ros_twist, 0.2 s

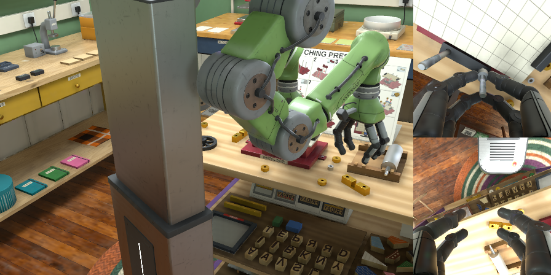R 346 -188 184, 0 0 -100, -3 100 0, 48, tips 18 -32 146, 18 32 147, -18 32 146, -18 -32 147. L 402 112 98, -6 -7 -100, 79 -61 0, 12, tips 18 14 146, 18 -14 145, -18 -6 143, -18 6 143. Base. Camera -522 -784 715, 51 74 -43, 81 -59 -4

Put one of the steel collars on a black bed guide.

right_twist: {linear: {x: 0.000, y: 0.000, z: 0.000}, angular: {x: 0.00, y: 0.00, z: 0.00}}
right_gripper: {position: 0.048}
right_thumb: {thumb_x: 0.000, thumb_y: 0.000, thumb_z: 0.000}
right_index: {index_x: 0.000, index_y: 0.000, index_z: 0.000}
right_middle: {middle_x: 0.000, middle_y: 0.000, middle_z: 0.000}
right_ring: {ring_x: 0.000, ring_y: 0.000, ring_z: 0.000}
left_twist: {linear: {x: 0.003, y: -0.001, z: -0.024}, angular: {x: 0.00, y: 0.00, z: 0.00}}
left_gripper: {position: 0.000}
left_thumb: {thumb_x: 0.000, thumb_y: 0.000, thumb_z: 0.000}
left_index: {index_x: 0.000, index_y: 0.000, index_z: 0.000}
left_middle: {middle_x: 0.000, middle_y: 0.000, middle_z: 0.000}
left_ring: {ring_x: 0.000, ring_y: 0.000, ring_z: 0.000}
cmd_vel: {linear: {x: 0.000, y: 0.000}, angular: {z: 0.00}}
